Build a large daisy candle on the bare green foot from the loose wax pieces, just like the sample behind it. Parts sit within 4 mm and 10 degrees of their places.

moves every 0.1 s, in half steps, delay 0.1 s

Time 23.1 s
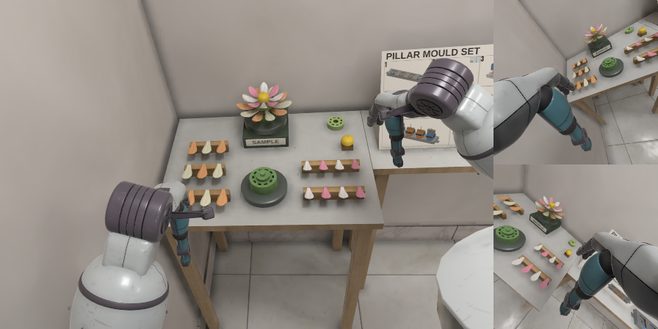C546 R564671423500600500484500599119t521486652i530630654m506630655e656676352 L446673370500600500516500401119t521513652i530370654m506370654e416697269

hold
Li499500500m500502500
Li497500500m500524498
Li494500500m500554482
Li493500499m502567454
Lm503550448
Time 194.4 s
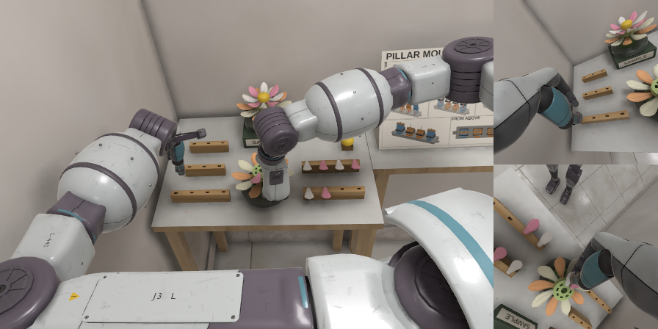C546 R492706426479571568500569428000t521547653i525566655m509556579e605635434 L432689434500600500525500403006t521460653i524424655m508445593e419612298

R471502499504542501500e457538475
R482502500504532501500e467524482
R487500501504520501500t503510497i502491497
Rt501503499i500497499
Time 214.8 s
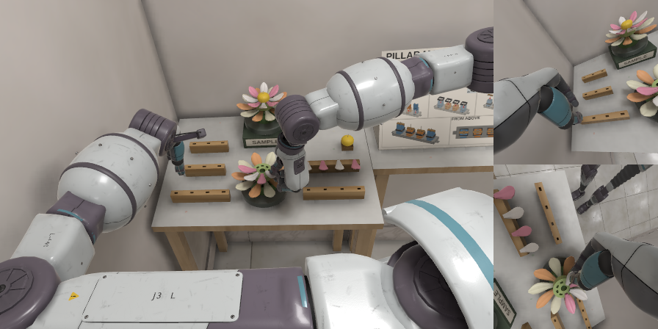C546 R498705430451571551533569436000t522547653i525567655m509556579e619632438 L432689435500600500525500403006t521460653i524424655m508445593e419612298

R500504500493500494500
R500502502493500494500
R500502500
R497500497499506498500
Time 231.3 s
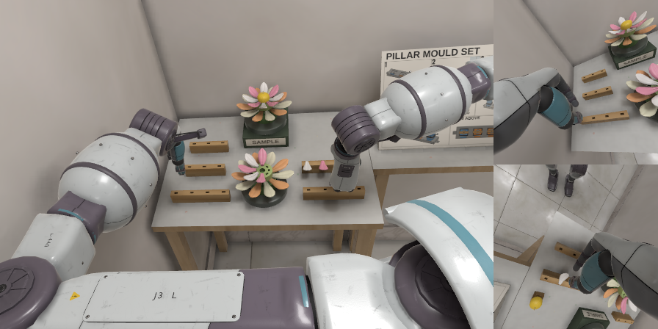C546 R543709437503562579477577440006t521540653i523577655m509554593e649638439 L433689435500600500525501403006t521460653i524424655m508445593e419612298

R500520508
R500512502
hold
hold
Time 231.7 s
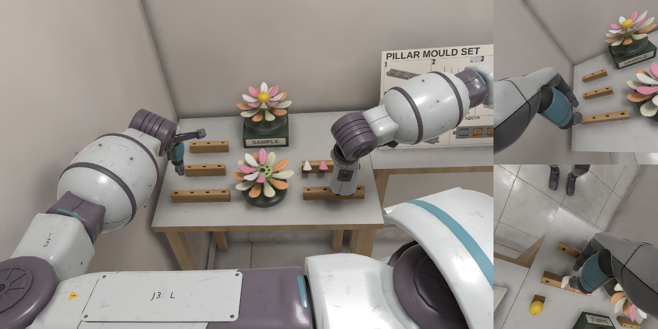C546 R543715438503561579478577440006t521540653i523577655m509554593e650640438 L432689435500600500525500403006t521460653i524424655m508445593e419612298

hold
R500500500
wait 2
R501504504
R502508511
R500514518
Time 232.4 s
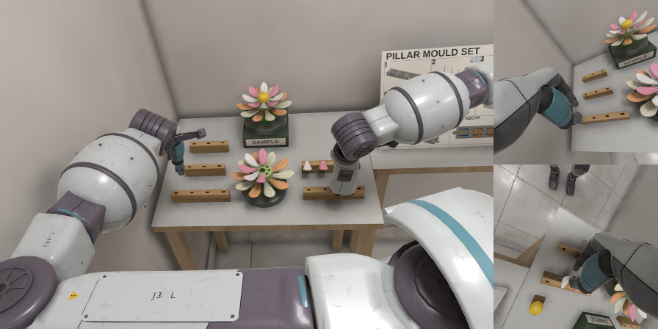C546 R544715439503562579478577440006t521540653i523577655m509554593e650640438 L432689435500600500525500403006t521460653i524424655m508445593e419612298

R500516525
R501516523
R502514519
R501510513
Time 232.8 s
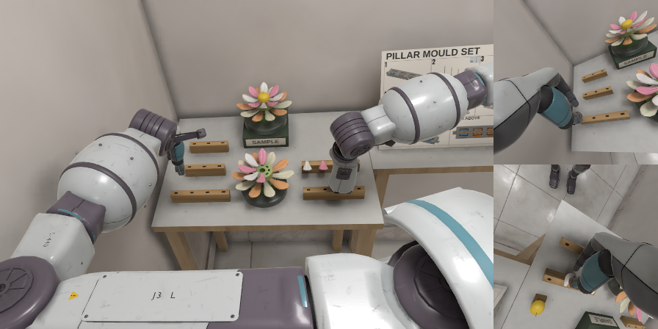C546 R544718443503562579478577440006t521540653i523577655m509554593e650641438 L432689435500600500525500403006t521460653i524424655m508445593e419612298

R501506506t500501500i500497500
R501504504t500504500i501494500
Ri501494500
Rt500504500i501494500
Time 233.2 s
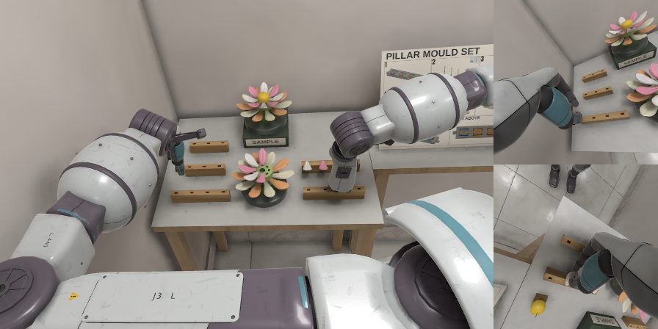C546 R544719445503562578478577440003t521541653i524575655m509554592e651641437 L432689434500600500525501403006t521460653i524424655m508445593e419612298

R500504502t500504500i501494500
Rt500504500i501494500
Rt500504500
R500502500502502499500t500501500i500496499
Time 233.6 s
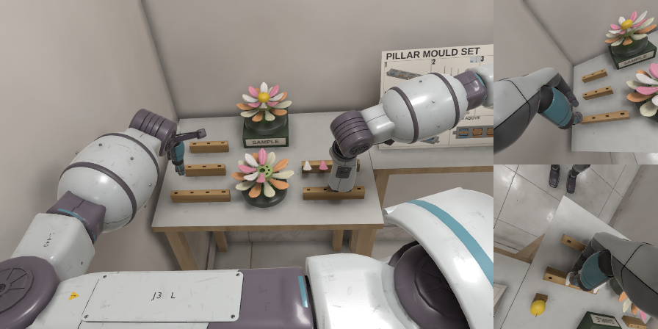C546 R544719445503562578478577440000t521545653i525568656m509554592e651641437 L432689434500600500525500403006t521460653i524424655m508445593e419612298

Rt501505498i501492497m500501499
Rt501510496i502488495m500500496
Rt501512496i502488496
R500500500t501512496m500500496
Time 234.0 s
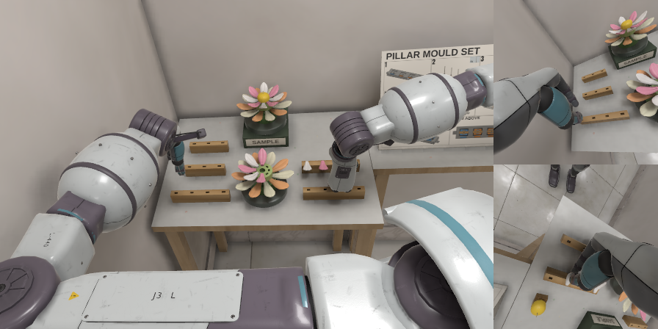C546 R544719445503562579477577440000t521545653i525566655m509554590e651641437 L432689435500600500525500403006t521460653i524424655m508445593e419612298

R500494500t501508498i501492498m500500496
R500488500t501505499i501495498m500500496
R498480500500498500500m500500496
R490468498500494500500m500500497
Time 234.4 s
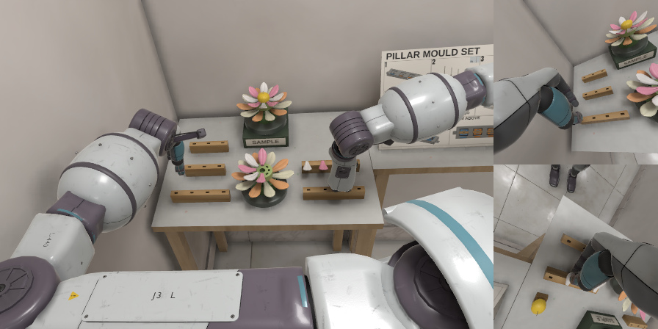C546 R544718445504561579478577441000t521545653i525566655m509554585e650641438 L432689435500600500525500403006t521460653i524424655m508445593e419612298

R479458493500490500500m500501498
R461450484498480500500
R441446479498470500500
R428444474498462500500
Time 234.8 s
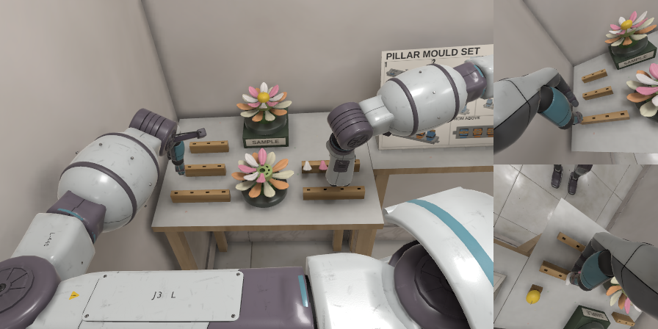C546 R539710443497562579483577439000t521546653i525567655m509555582e648636439 L432689435500600500525500403006t521460653i524424655m508445593e419612298

R420448472496458499500e447464508
R414458473496456499500i501494498e441468506
R412474472496454499500t501507498i501492498m500501499e440480502
R411492470498454500500t501506498i500494498m500501498e439492497
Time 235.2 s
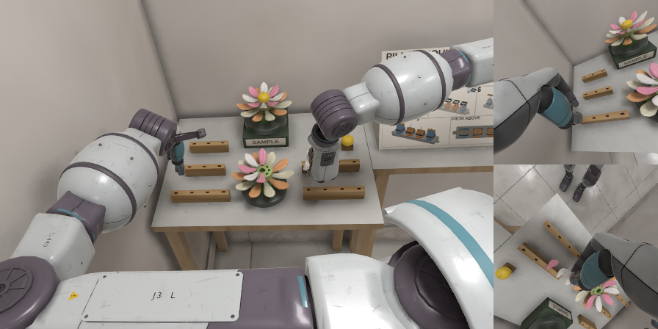C546 R521699437474563573503576435000t521546653i525566655m509555582e637629440 L432689435500600500525500403006t521460653i524424655m508445593e419612298

R412500472498454500500t501505498
R428510476498462500500
R449514483498472500500t501506498i501493498
R471514491500484500500t501508498i501492498
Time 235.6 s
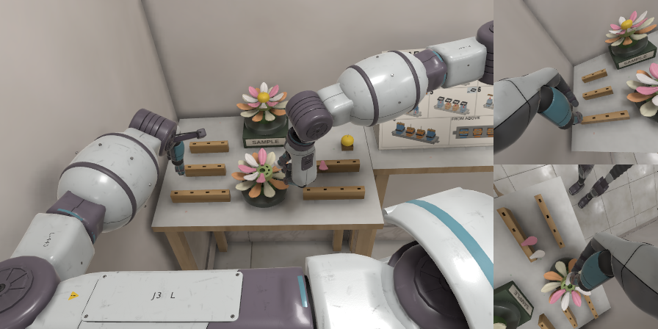C546 R501699430452565558526574438000t521545653i525566655m509556580e622629439 L432689434500600500525500403006t521460653i524424655m508445593e419612298

R488510497t502505499i501495499
R499506498500498502500
Rm500499501
hold
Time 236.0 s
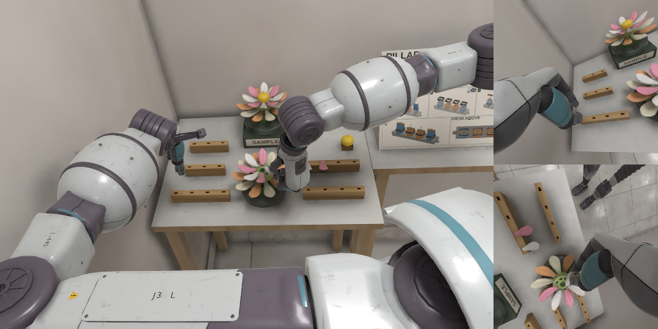C546 R498701429449565556529574440000t522545653i525566656m509556580e621630438 L432689435500600500525500403006t521460653i524424655m508445593e419612298

hold
hold
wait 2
R500504502499498498500
R500508502495498495500
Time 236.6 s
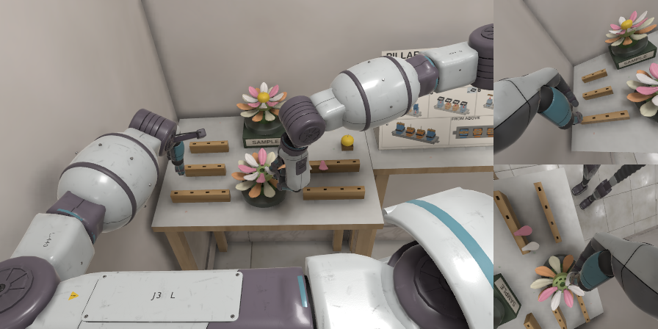C546 R498701429448565556529574440000t522545653i525566656m509555581e621630438 L432689435500600500525500403006t521460653i524424655m508445593e419612298

R500512500
R502510500497500497500
R501508502
R500504502
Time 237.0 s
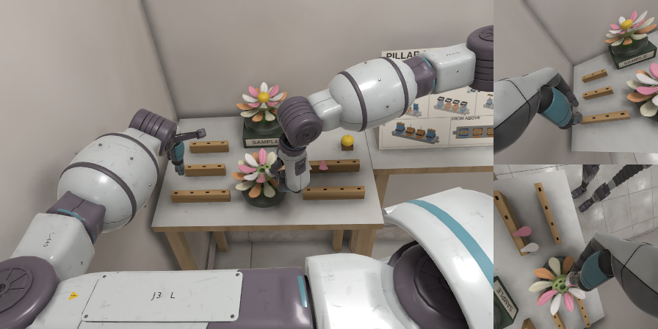C546 R498703429450568553532572438000t522545653i525566656m509555581e620631438 L432689435500600500525500403006t521460653i524424655m508445593e419612298

R500504500
R500502500
R500502502498500500500
R498502501497500497500
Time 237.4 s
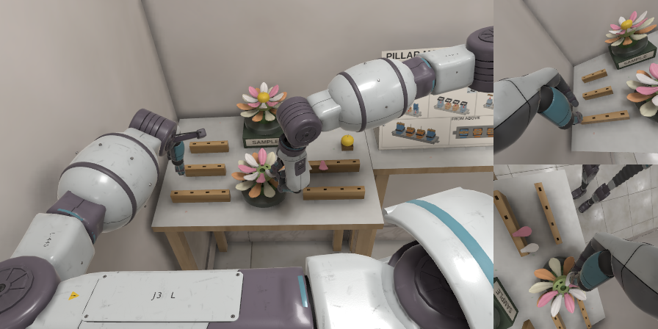C546 R498704429450568553532571438000t522545653i525566656m509555581e620631438 L432689435500600500525500403006t521460653i524424655m508445593e419612298

R498502501495500495500
R498502501493500494500
hold
R500500500499500498500
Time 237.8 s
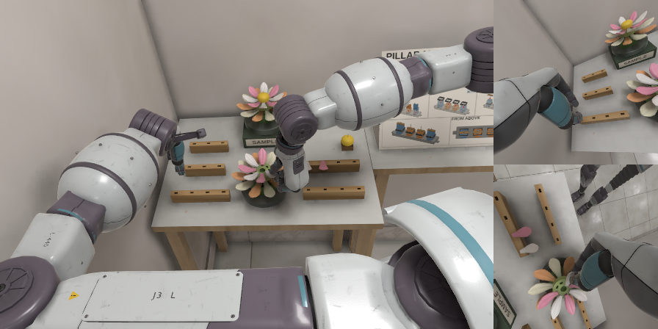C546 R498705430452572551534568435000t522545653i525566656m509555581e619632438 L432689435500600500525500403006t521460653i524424655m508445593e419612298

hold
hold
hold
R500502500498500500500
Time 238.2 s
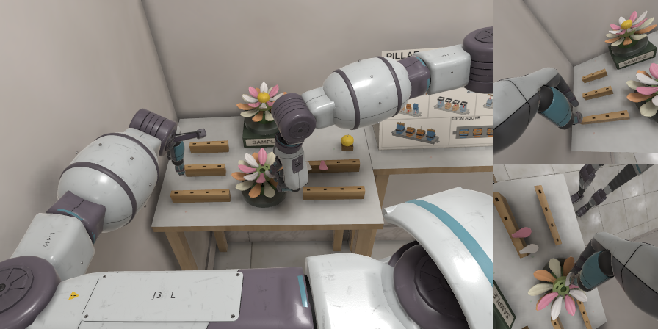C546 R498705430453573550535567435000t522545653i525566656m509555581e618631438 L432689435500600500525500403006t521460653i524424655m508445593e419612298

R500502500497500497500
R500502502495500495500
R500502500495500495500
R500504500495500497500
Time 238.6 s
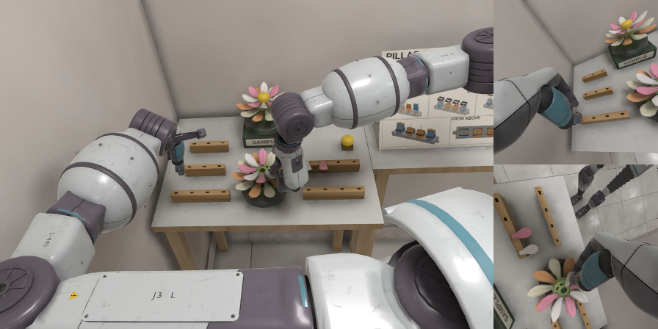C546 R498705430455575548536565433000t522545653i525566656m509555581e617632437 L432689435500600500525500403006t521460653i524424655m508445593e419612298

R498504500495502497500
R496502499499506498500
R493500494500514500500
R486500490502528500500
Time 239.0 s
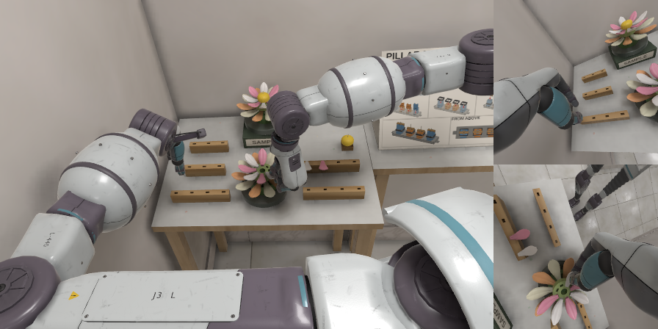C546 R498706429458577548535563430000t522545653i525566656m509555581e615632437 L432689435500600500525500403006t521460653i524424655m508445593e419612298

R478500488504538501500e468498494
R473502485503546503500e459498490
R470502487503550503500
R467500490503552503500
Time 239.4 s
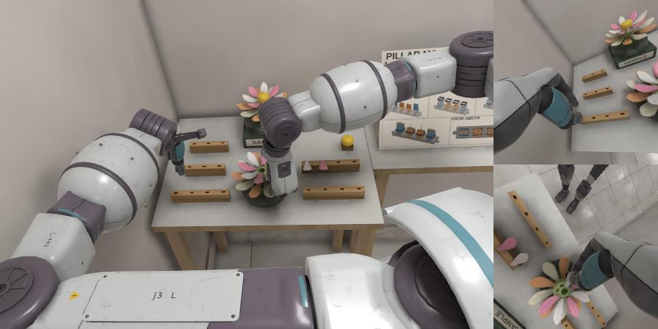C546 R494706428470576558516564425000t522545653i525566656m509555581e609632436 L432689434500600500525500403006t521460653i524424655m508445593e419612298

R467502492504552501500
R468500496504548501500e454532478
R471502499504542501500e461540476
R482504500502532500500t501506498i501494498e469524482
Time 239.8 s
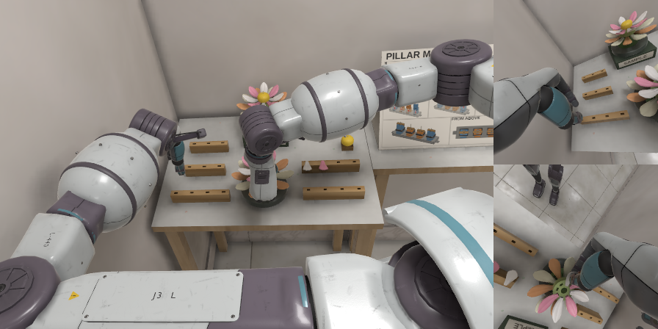C546 R488705426494574567487566426000t522545653i525566656m509555581e599635431 L432689435500600500525501403006t521460653i524424655m508445593e419612298

R487498503504520501500t501505499i501495499e480504491
R496500501502510500500t500502500i500498500
R500500500t500499500i500501500
hold
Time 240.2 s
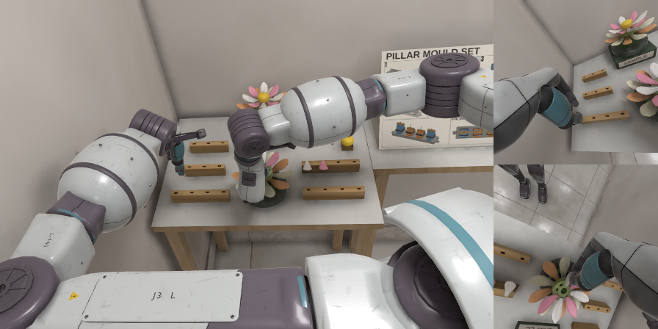C546 R486706426506573568474567431000t522545653i525567656m509555581e594639429 L432690434500600500525500403006t521460653i524424655m508445593e419612298

R500502500t500499499i499503500
Ri499504500
Rt500498499i499507500
Rt501494500i499514500m500500503
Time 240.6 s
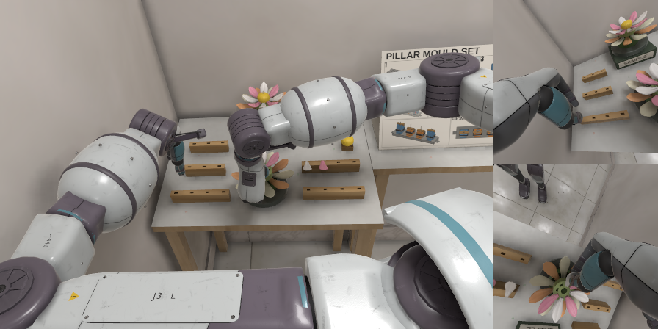C546 R486706426506573569474567431000t521542653i525565655m509555581e594639429 L432689434500600500525500403006t521460653i524424655m508445593e419612298

Rt500493500i498515498m500500507
Rt500496501i499508500m500500508
Rt500500501i500501500m500500503
R499496496t500503501m499500503
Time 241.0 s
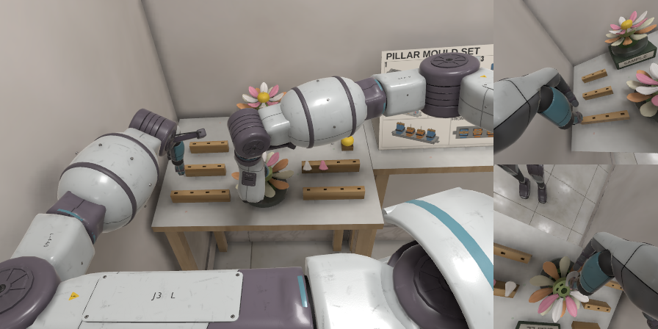C546 R486706426506573569474567431010t522536653i523579654m509555587e594639429 L432689435500600500525500403006t521460653i524424655m508445593e419612298

R500490490t500503500i500498500m499500503
R500480482m500499504
R507474479m500500503
R526478486502498499500
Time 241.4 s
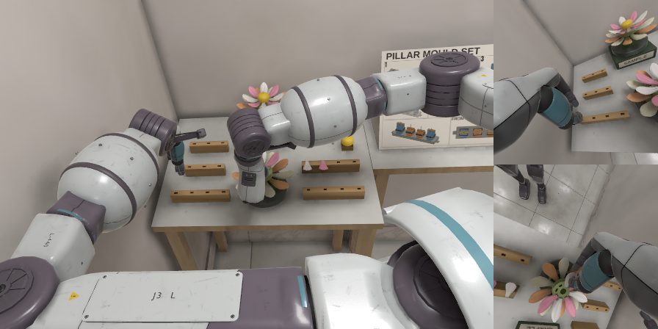C546 R486703423506572569474567431006t522539653i524577655m509554592e594637429 L432689435500600500525500403006t521460653i524424655m508445593e419612298

R548486499504498499500
R574498516506498499500
R594506529508498500500
R603512533509498498500e596492528
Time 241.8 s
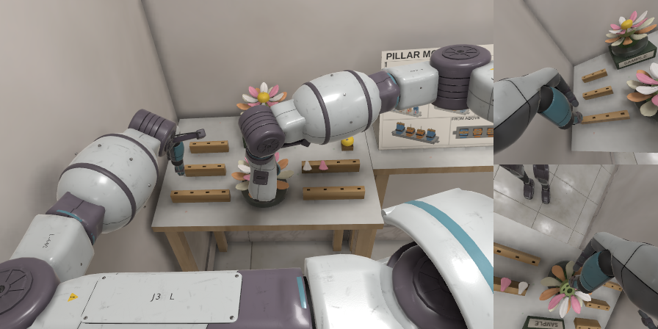C546 R495700424505570571475570433006t522540653i524577655m508554593e602636433 L432689434500600500525501403006t521460653i524424655m508445593e419612298

R603514533509498498500e597490524
R601514533509498498500e598492520
R599518533509498498500
R581522532509498498500
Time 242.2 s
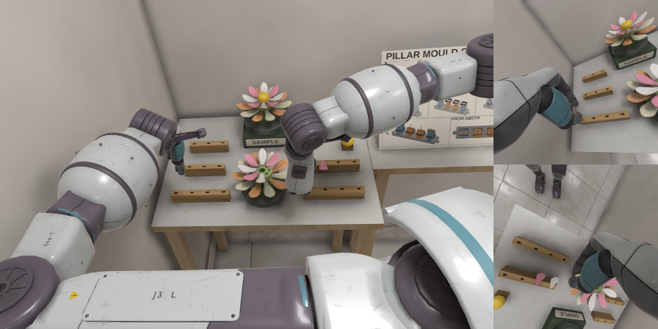C546 R518703431503565576477574437006t522540653i524577655m508554593e624635438 L432689435500600500525500403006t521460653i524424655m508445593e419612298

R561530527
R536540521502500499500
R514542518
R503536511
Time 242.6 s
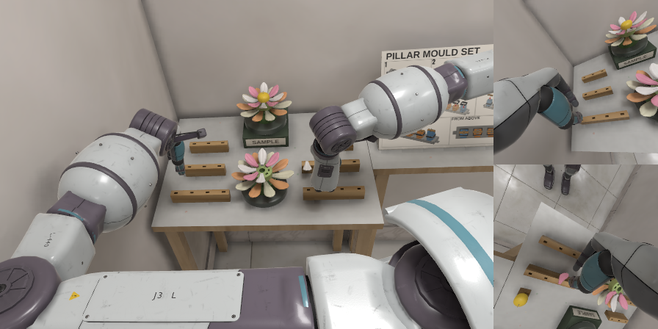C546 R532710438502562579478577440006t522540653i524577655m508554593e638638439 L433689435500600500525501403006t521460653i524424655m508445593e419612298

R501522506
R499510504
hold
hold
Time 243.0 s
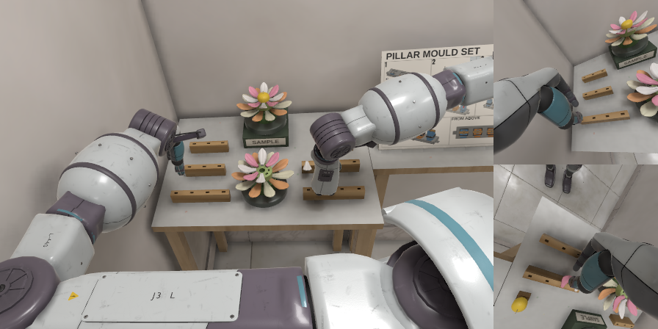C546 R532715439503562579478577440006t522540653i524577655m508554593e638640438 L432689435500600500525500403006t521460653i524424655m508445593e419612298

hold
R500500500
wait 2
R501502504
R502508511
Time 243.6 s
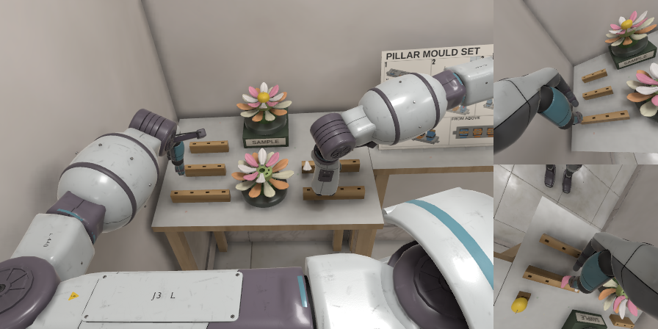C546 R532715439503562579478577440006t522540653i524577655m508554593e638640438 L432689435500600500525500403006t521460653i524424655m508445593e419612298

R500514518
R501518523
R501516521
R502514517500502500500
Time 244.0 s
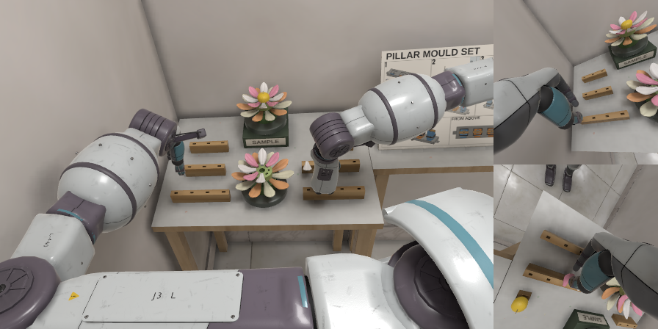C546 R532717443503562579478577440006t522540653i524577655m508554593e638641438 L432689435500600500525500403006t521460653i524424655m508445593e419612298

R501510513
R500506508t500502500i500498500
R501504504t500505500i501495500
hold
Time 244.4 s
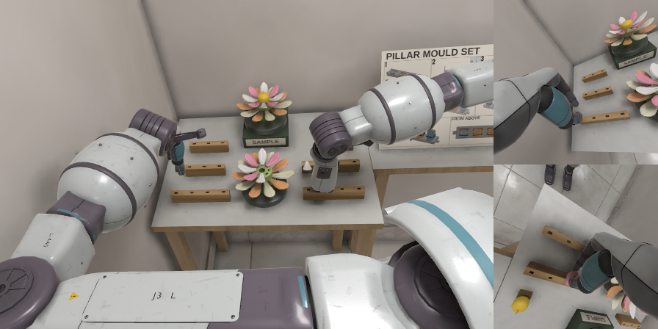C546 R532719446504562579478577440005t522540653i524576655m508554592e639641438 L432689434500600500525501403006t521460653i524424655m508445593e419612298

Rt500505500i501495500
Rt499505500i500495500
Rt499505500i500495500
Rt500505500i501495500
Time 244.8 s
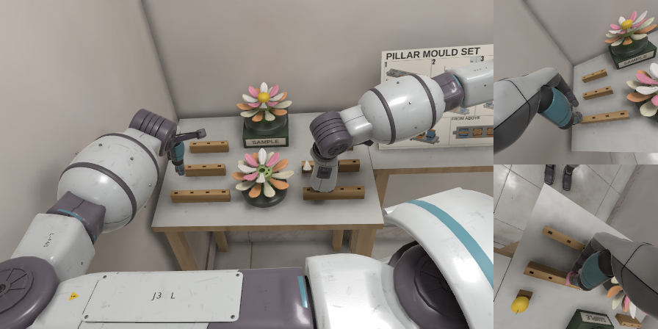C546 R532719446503562578477577440000t522546653i525571655m508554592e639642438 L432689434500600500525500403006t521460653i524424655m508445593e419612298

Rt501503499i501497499
Rt501507497i501493497m500500498
Rt501511495i501489495m500500496
Rt501512496
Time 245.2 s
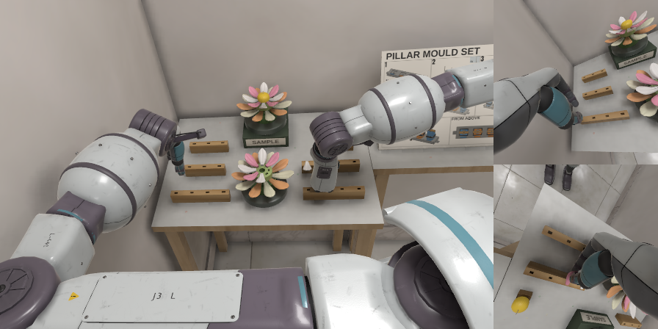C546 R532719446503562578477577440000t521547654i525568655m508554592e639642438 L432689434500600500525500403006t521460653i524424655m508445593e419612298

R500498500i502489496m500500496
R500494500t501508498i501493498m500500496
R500486500t501505499i501496499m500500496
R499476498500498500500m500500496
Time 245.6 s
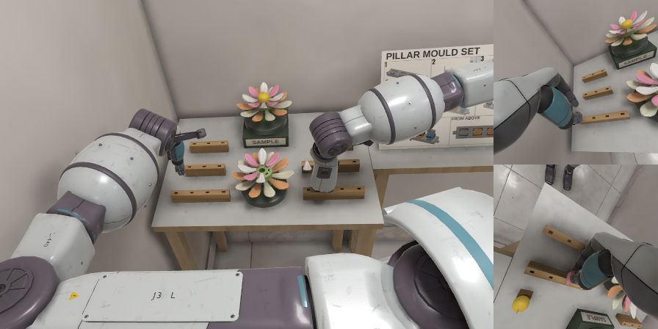C546 R532719446504562579478577441000t521548653i525568655m508554586e639641438 L432689435500600500525500403006t521460653i524424655m508445593e419612298

R493462496500494500500m500500497e496472507
R483446492500488500500m500501497
R469428484498480500500
R458420477498470500500
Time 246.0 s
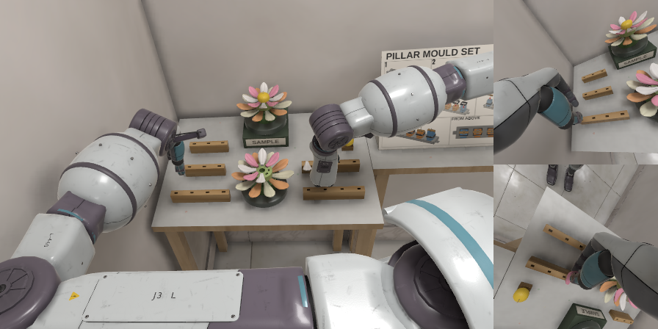C546 R530711445500561579480577440000t521548653i525569655m509554582e639636439 L432689435500600500525500403006t521460653i524424655m508445593e419612298

R445426472498460500500i500494498
R434442467496452499500t502507498i501493498
R422468464496446499500t501505498i500494498m500500499
R416488465496442499500t501507498i501493498
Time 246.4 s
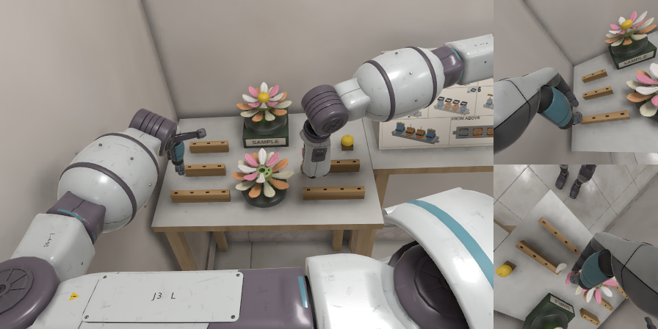C546 R518696439478563574499576435000t521548653i525568655m509555581e633628440 L432689434500600500525500403006t521460653i524424655m508445593e419612298

R424506467498446500500t501505498i501494498m500501498e452496494
R439514473498456500500t501507498i501493498
R463524483498472500500t501508498i501492498
R482530491500486500500t501507498i501494498
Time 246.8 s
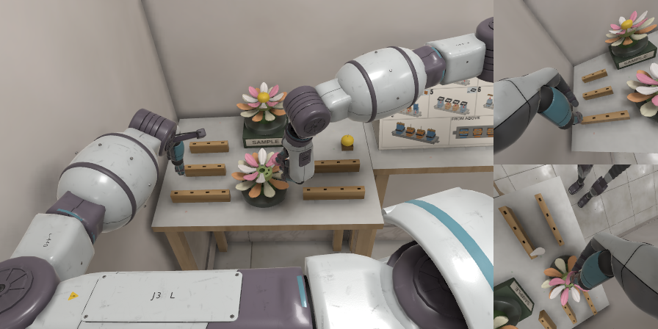C546 R501696431453565559525574438000t521547653i525568655m509556579e623627439 L432689435500600500525500403006t521460653i524424655m508445593e419612298

R494524499500494500500t502505499i501496499
R498514500i501496498m500499501
Rm500499502
R500504498t501505498
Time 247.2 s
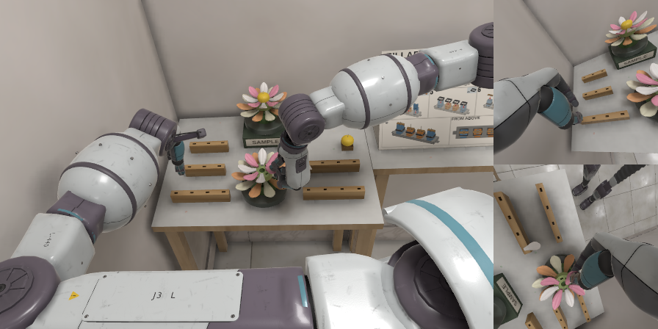C546 R498701430449566556529574439000t522547653i525568655m509556579e621629439 L432689435500600500525500403006t521460653i524424655m508445593e419612298

hold
hold
hold
hold
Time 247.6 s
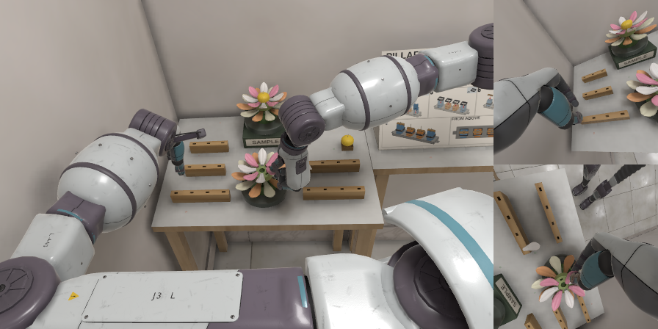C546 R498701430449566556529574439000t522547653i525568655m509555581e621630439 L432689435500600500525500403006t521460653i524424655m508445593e419612298

hold
R498504500500498500500
R498508500501498502500
R498508500
R500506500
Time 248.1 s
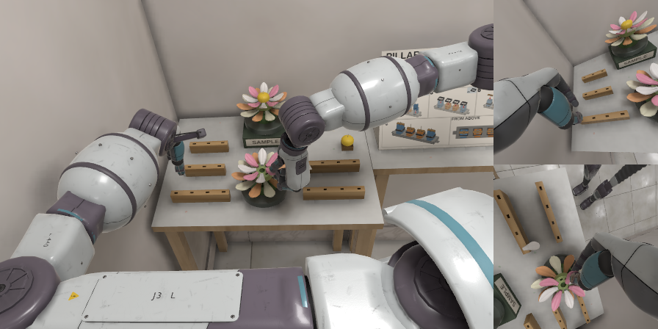C546 R498702430448565555529574440000t522547653i525568655m509555581e621630439 L432689435500600500525500403006t521460653i524424655m508445593e419612298

R500506500
R500506500
hold
R500502502
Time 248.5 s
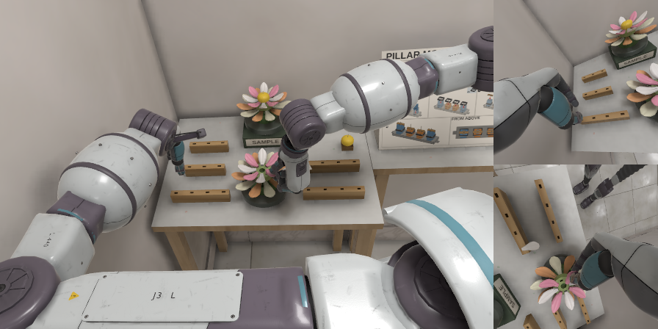C546 R498703430448565556529575440000t522547653i525568655m509555581e621631438 L432689435500600500525500403006t521460653i524424655m508445593e419612298

R498502501499500498500
R498502501495500497500
R498500501493500494500
R500502502493498494500
